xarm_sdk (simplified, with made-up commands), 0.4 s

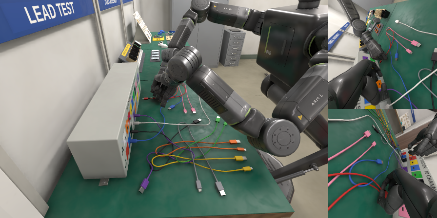R 580 -19 -1, 40 -2 -92, 5 100 0, 0, tips 18 35 105, 20 49 107, 6 44 63, -10 41 57, -22 41 52. L 567 146 92, 41 0 -91, 0 100 0, 10, tips 18 -29 107, 18 -65 108, 6 -43 74, -10 -40 66, -21 -39 59. Base. Camera 571 688 431, -2 -83 -56, -100 4 -2
right.set_servo_cartesian([579.8, -19.1, -1.3, 180.0, 23.7, 177.1])
right.set_gripper_position(0)
right.move_thumb(18.0, 35.5, 105.0)
right.move_index(19.6, 48.9, 106.8)
right.move_middle(6.4, 44.3, 63.4)
right.move_ring(-9.7, 40.7, 57.1)
right.move_little(-21.6, 41.0, 51.7)
left.set_servo_cartesian([567.5, 146.1, 91.8, 179.9, 24.4, 179.9])
left.set_gripper_position(92)
left.move_thumb(17.9, -28.9, 106.8)
left.move_index(17.6, -65.1, 107.9)
left.move_middle(5.8, -43.5, 74.1)
left.move_ring(-10.1, -40.2, 65.9)
left.move_little(-21.3, -39.0, 59.5)
base.move(0.0, 0.0, 0.0)

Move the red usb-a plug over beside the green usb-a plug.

right.set_servo_cartesian([582.7, -18.0, 12.3, 179.9, 23.8, 177.1])
right.set_gripper_position(5)
right.move_thumb(18.0, 43.5, 102.0)
right.move_index(21.5, 41.0, 102.1)
right.move_middle(6.4, 44.5, 63.1)
right.move_ring(-10.1, 43.1, 55.7)
right.move_little(-21.6, 42.0, 50.7)
left.set_servo_cartesian([568.8, 146.6, 90.8, 180.0, 24.3, 179.9])
left.move_thumb(18.0, -28.8, 106.8)
left.move_index(17.5, -65.4, 107.8)
left.move_middle(5.8, -43.4, 74.0)
left.move_ring(-10.2, -40.4, 65.3)
left.move_little(-21.0, -39.0, 59.5)
base.move(0.2, 0.0, 0.0)
